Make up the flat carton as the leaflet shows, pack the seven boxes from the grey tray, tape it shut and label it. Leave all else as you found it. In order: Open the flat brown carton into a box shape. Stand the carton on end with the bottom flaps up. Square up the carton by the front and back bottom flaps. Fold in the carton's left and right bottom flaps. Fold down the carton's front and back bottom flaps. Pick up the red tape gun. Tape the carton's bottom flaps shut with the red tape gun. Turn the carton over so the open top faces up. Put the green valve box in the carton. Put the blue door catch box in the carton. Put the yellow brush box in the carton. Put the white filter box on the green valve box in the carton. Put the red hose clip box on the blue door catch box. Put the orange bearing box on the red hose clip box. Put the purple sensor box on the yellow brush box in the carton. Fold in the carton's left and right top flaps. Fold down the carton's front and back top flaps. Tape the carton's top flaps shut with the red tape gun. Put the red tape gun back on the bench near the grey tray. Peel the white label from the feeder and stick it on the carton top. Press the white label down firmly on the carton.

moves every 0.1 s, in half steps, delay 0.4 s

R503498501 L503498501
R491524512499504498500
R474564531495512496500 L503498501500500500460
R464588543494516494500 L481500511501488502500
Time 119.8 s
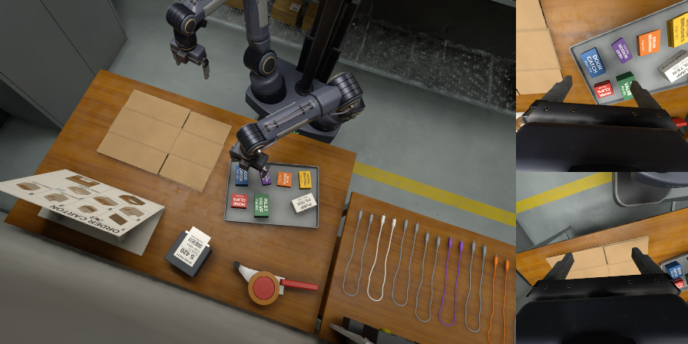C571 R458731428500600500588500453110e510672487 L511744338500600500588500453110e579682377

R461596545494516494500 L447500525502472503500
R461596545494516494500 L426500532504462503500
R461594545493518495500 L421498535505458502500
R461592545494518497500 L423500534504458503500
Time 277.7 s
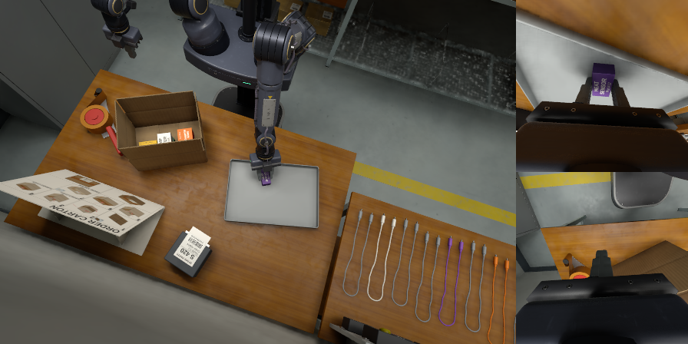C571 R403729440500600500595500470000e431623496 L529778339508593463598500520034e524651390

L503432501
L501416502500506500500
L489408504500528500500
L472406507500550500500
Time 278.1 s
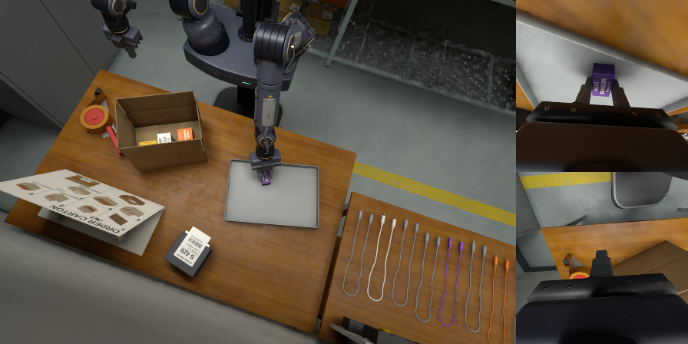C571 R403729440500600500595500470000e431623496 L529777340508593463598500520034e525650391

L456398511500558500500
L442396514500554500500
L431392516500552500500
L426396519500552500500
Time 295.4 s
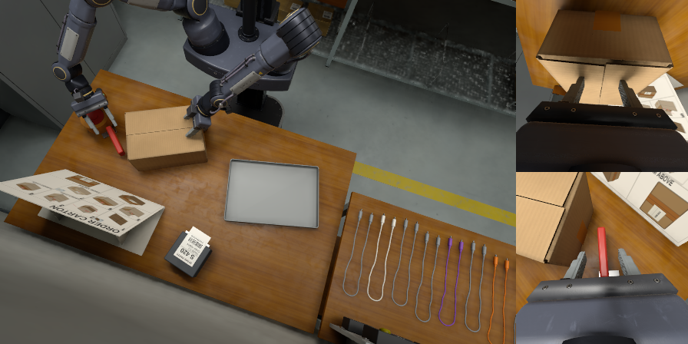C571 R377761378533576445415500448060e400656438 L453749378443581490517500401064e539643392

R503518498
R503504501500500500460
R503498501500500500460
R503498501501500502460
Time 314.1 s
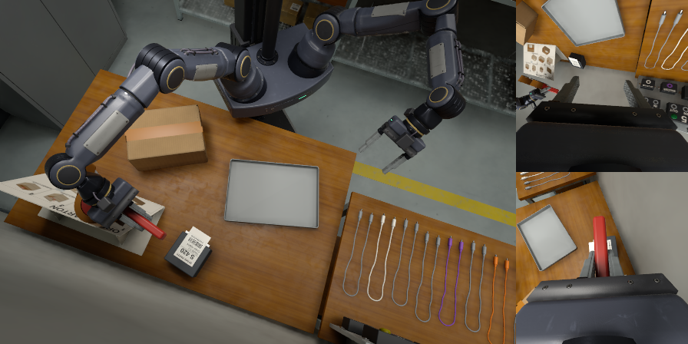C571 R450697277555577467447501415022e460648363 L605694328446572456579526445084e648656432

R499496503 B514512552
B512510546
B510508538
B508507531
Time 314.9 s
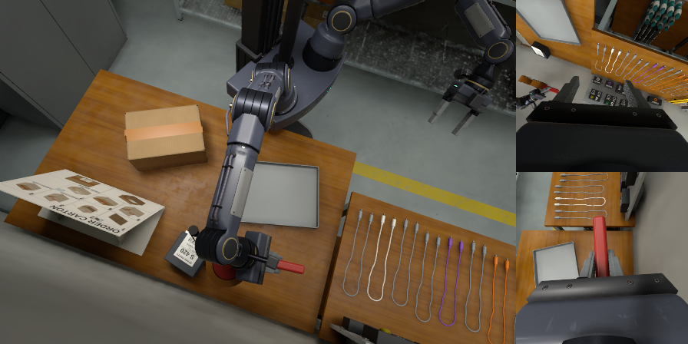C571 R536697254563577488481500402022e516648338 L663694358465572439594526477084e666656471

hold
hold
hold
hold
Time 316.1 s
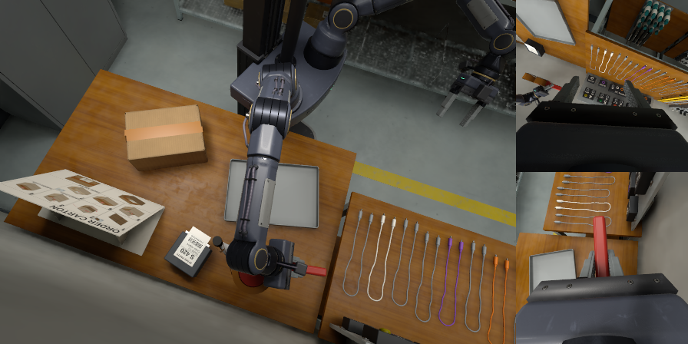C571 R548711250564576491485501401022e521655332 L667694362467572438594526480084e667656474

R526614476
R520614482
R513612486
R505602493
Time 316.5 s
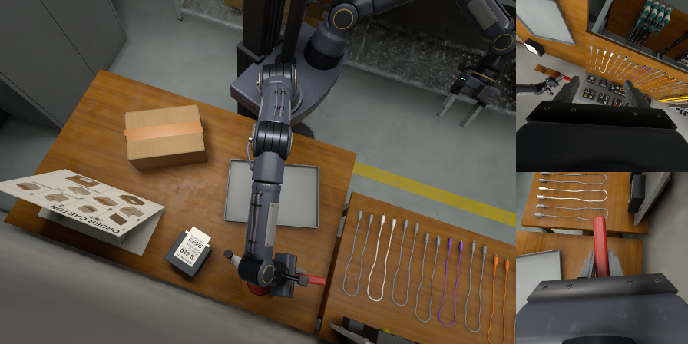C571 R553734245564576491485501401022e523665325 L667694362467572438594526480084e667656474

R500582500
R499560503
R499542503
R497526502
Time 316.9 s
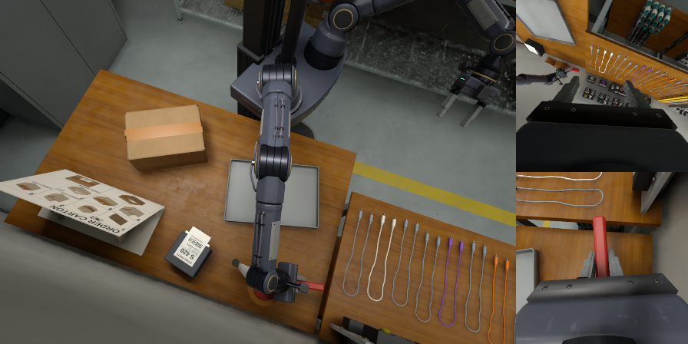C571 R558760240564576491485501401022e525684318 L667694362467572438594526480084e667656474

R497514502
hold
R500500504499500498538
R499498503
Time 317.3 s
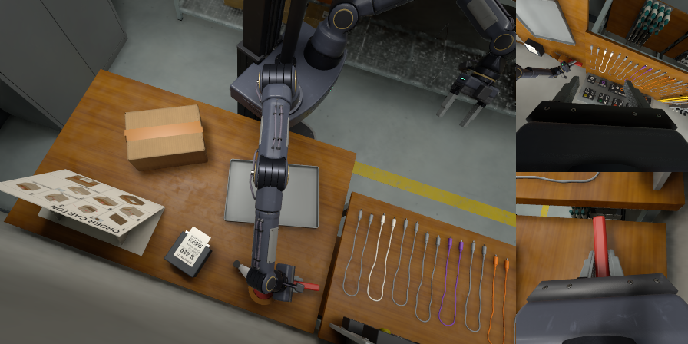C571 R559775240564576491485501401022e525695316 L667694362467572438594526480084e667656474

hold
hold
hold
R500498504500500500500
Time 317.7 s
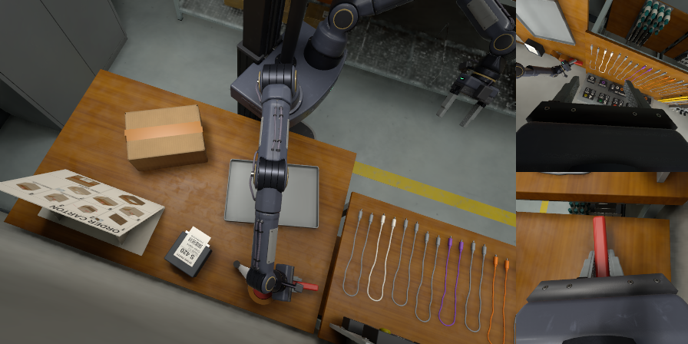C571 R558777240564576490484500401022e525697316 L667694362467572438594526480084e667656474

hold
hold
hold
hold
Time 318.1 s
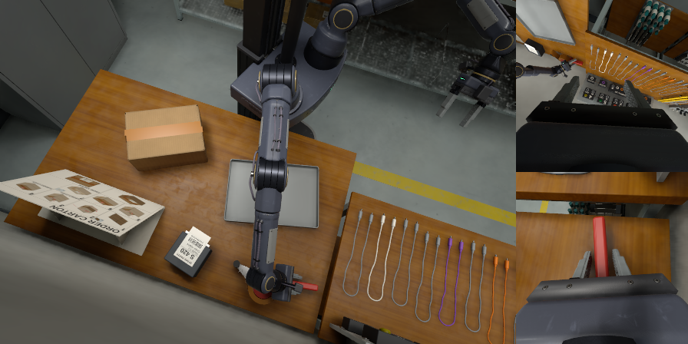C571 R558777240564576490484500401053e525697316 L667694362467572438594526480084e667656474

R493474504
R485448506
R476412507
R473394513498496501500
R488414539491476509500
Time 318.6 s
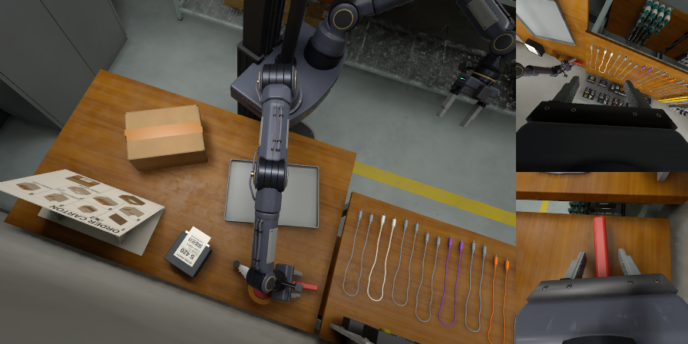C571 R558776240564577490484501401060e525695316 L667694362467572438594526480084e667656474

R508450567483454519500
R519470579480444522500
R520474581480442522500 L504500503501500497460
R518474577481442520500 L515500498506502483460
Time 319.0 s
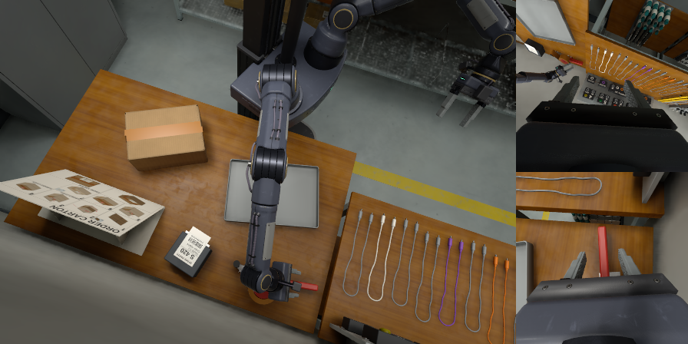C571 R553759242563577491487499401060e523684318 L667694362467572438594526480084e667656474

R517474575480440518500 L529502495511502466460
R516474574482442517500 L536502494514502460500
R517472575484440516500 L540502494515502457500
R517474571483440514500 L542502493513502458500
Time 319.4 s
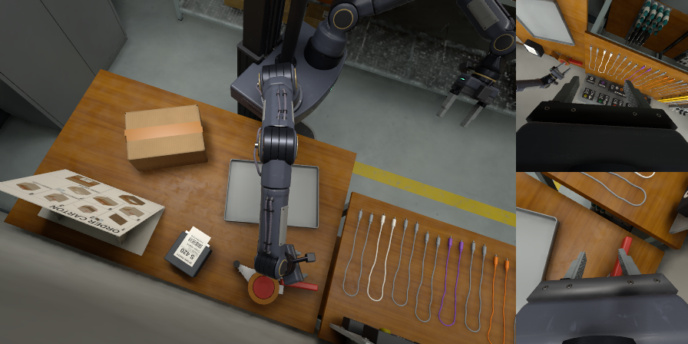C571 R558752260550587504535484408060e528661326 L669694361471575440596521480084e666655472

R516474569484440512500 L540502494513504458460
R516474569484440512500 L540500494513504458473
R516474569485440513500 L540498494513502458500
R518472568485438511500 L542498493515502457500
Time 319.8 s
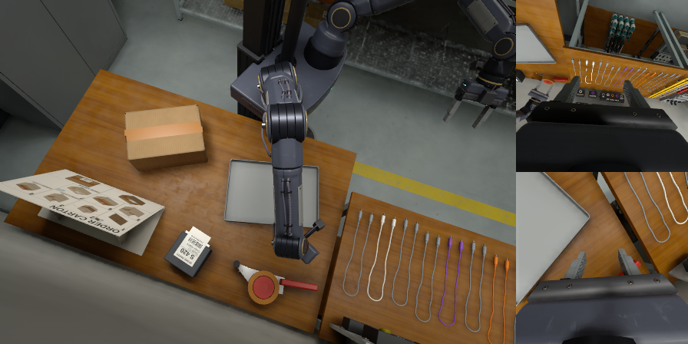C571 R561747274537592510569479431060e530652333 L676695360491585448598497479074e662651467

R516474565487440510500 L540498494515502457500
R516474565487438510500 L539498492515502457500
R516474565487438510500 L539496492513502458500
R516474565486438508500 L539494492513504458500
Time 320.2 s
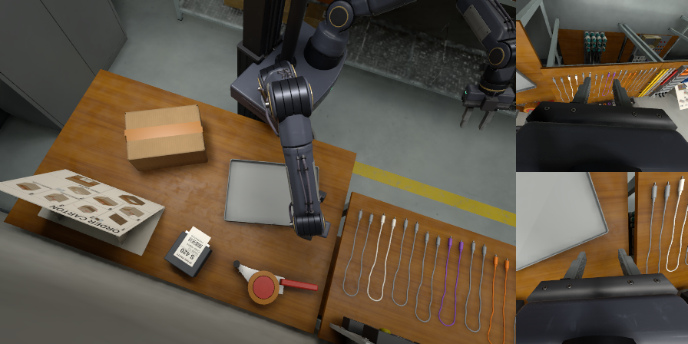C571 R565741290522597512595481477060e531639345 L686695357521589459590466474040e656647458

R516476562488438507500 L540494494513504458500e488504470
R515476560489440509500 L538494495513502458500e490506469
R515476560489440509500 L537496493514502460500
R514474558488438507500 L538492490513502458500
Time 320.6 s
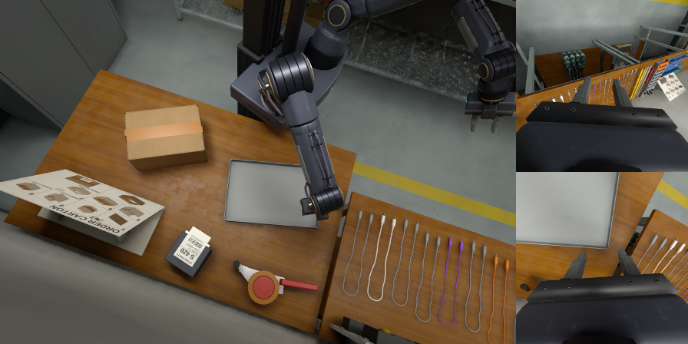C571 R568736302512599510597486519060e530634352 L694695355544583467578446468040e653645453

R513478552490442506500 L535492492512502461500
R509486532493464504500 L519494496509502475500
hold
hold
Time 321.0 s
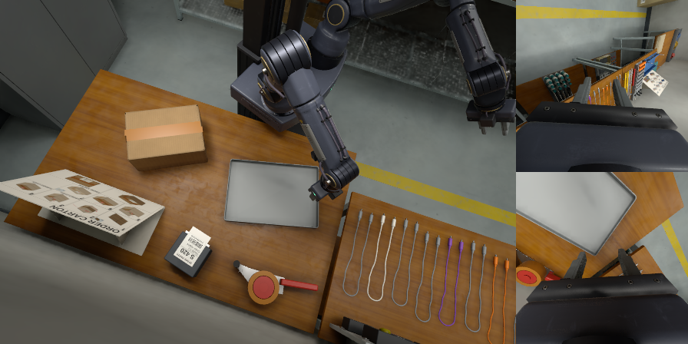C571 R571731315503600504578496562060e527629361 L703694353567569474557429459040e650646446

L499498503
hold
hold
hold
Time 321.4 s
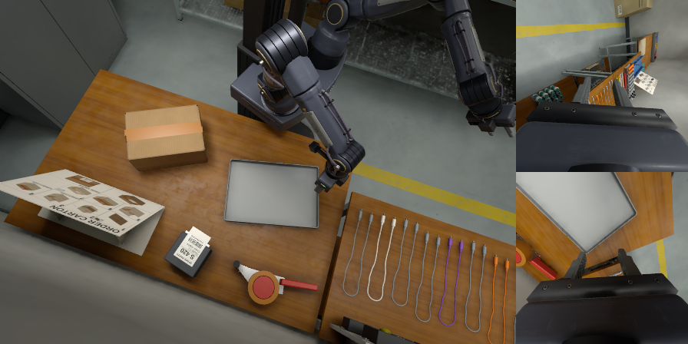C571 R573729320500600499562500578060e525627365 L706693352577559477545423455040e647646442

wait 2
B500500498
B499499493
B498499486
R498500501 B498498478
B497497470
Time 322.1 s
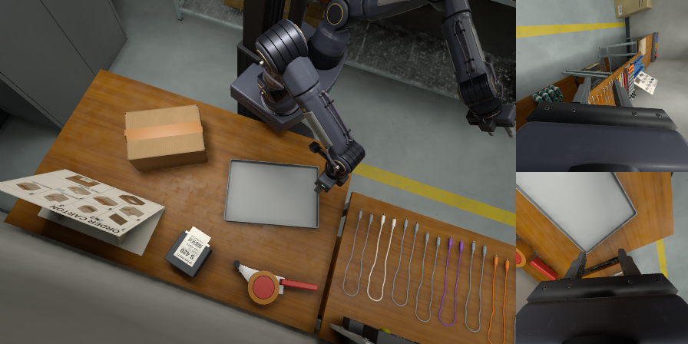C571 R573729320500600500563500578060e525627365 L706693352577560477546423455040e647646442

B496497462
B495496456
B494495449
B493495443
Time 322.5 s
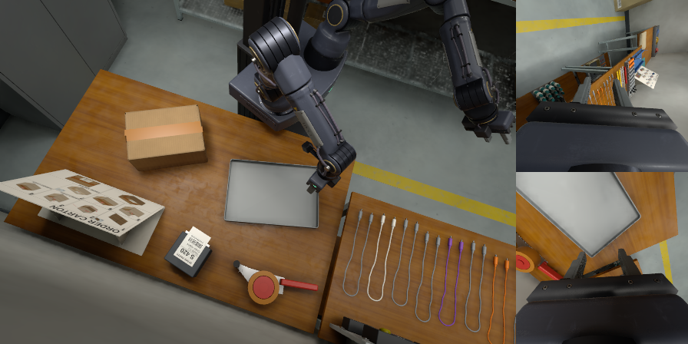C571 R563729319500600500568500573060e518627367 L699693342575560472543423452040e645646436

B493495439
B493494433
B492494428
B491494423
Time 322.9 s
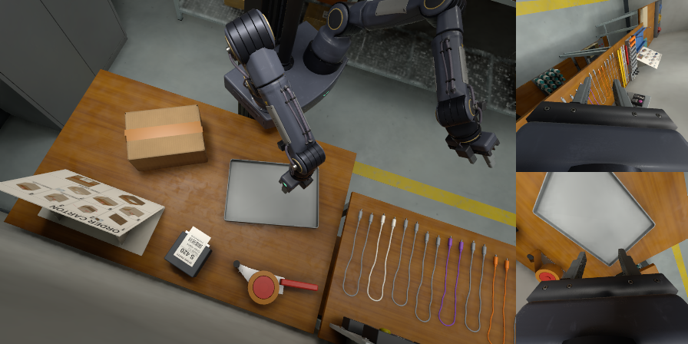C571 R543729319500600500577500564060e507627371 L681693324571560462536423447040e641646426

B491494421
B491493419
B491493419
R501498502 B491493418
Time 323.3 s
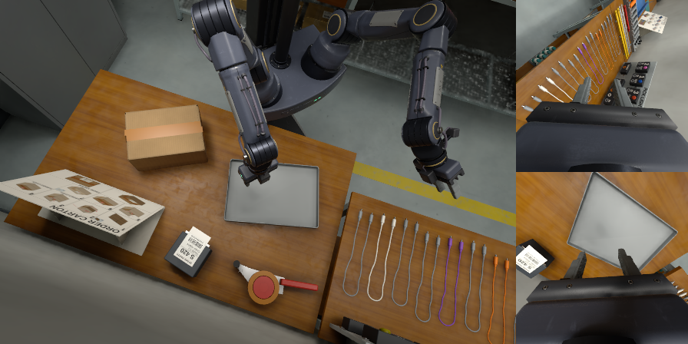C571 R513729324500600500588500547060e489627382 L648693301562560449524423440040e631646409

B491493418
B490493416
B490493419
L502498503 B491494422
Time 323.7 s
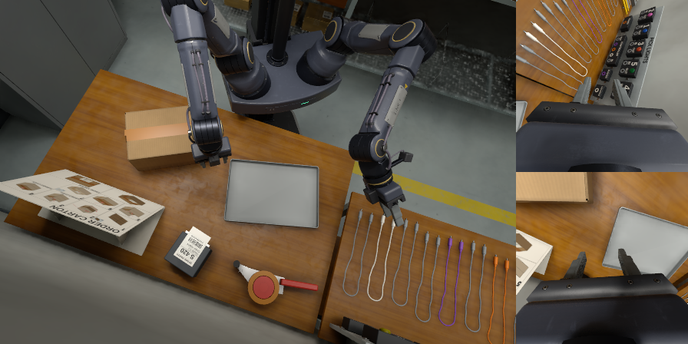C571 R478729338500600500597500524060e470627400 L604693282547560435509423436040e614646392

B492494424
B492494428
B492494432
B493495437
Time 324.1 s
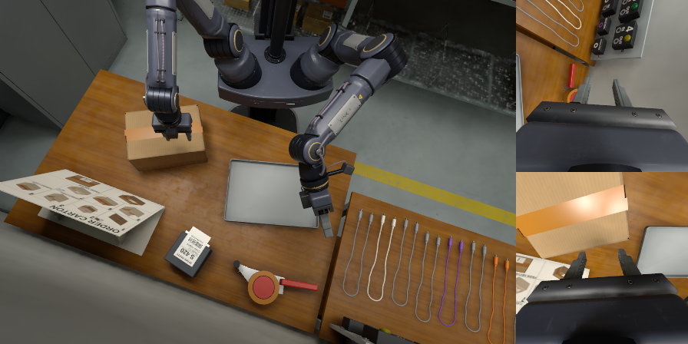C571 R445729364500600499600500496060e453627429 L551693276527559424491423436040e588646377

B494495442
B495495449
B495496455
B496497463
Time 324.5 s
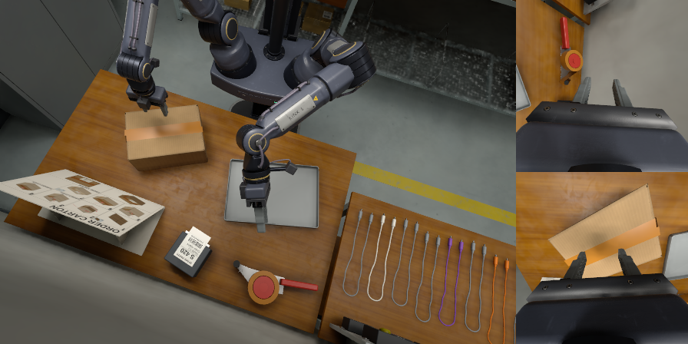C571 R426729388500600499597500475060e447627450 L511693280511560420478423440040e568646371

B496497468
B497498477
B498499484
B499499492
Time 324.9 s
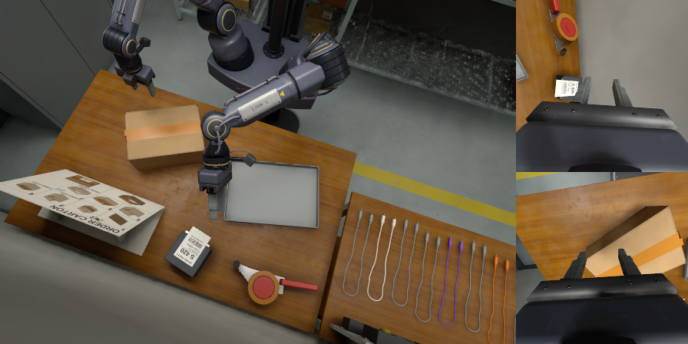C571 R416729407500600500593500462060e445627465 L485693288500560420470423443040e554646370

hold
hold
hold
L503550501
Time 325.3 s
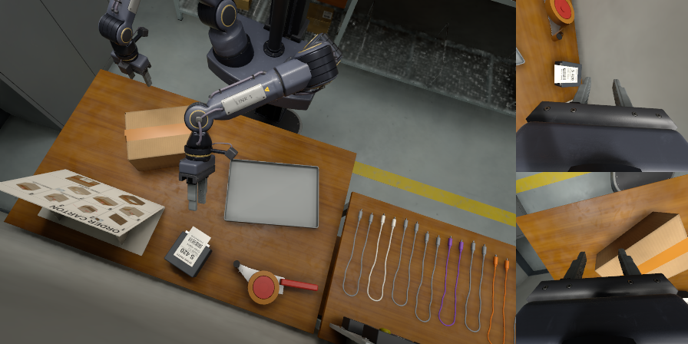C571 R413729414500600500591500457060e445627470 L476693291496559420467423445040e550646370

L503602501
L503626501
L504624503e481540474
L504622503e479548471
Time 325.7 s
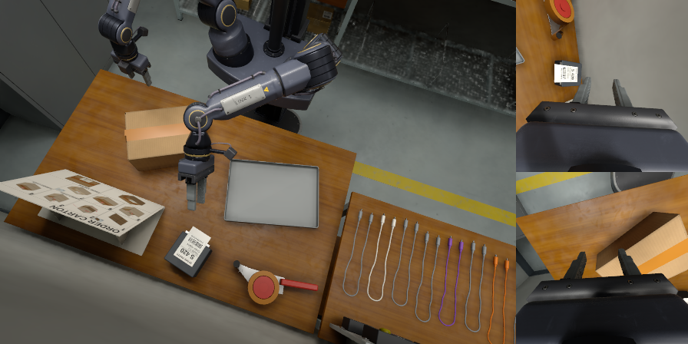C571 R413729414500600500590500457060e445627471 L475694291496559420467423445040e549646370

L504620500
L503620501500502500500
L504620503
L504610503
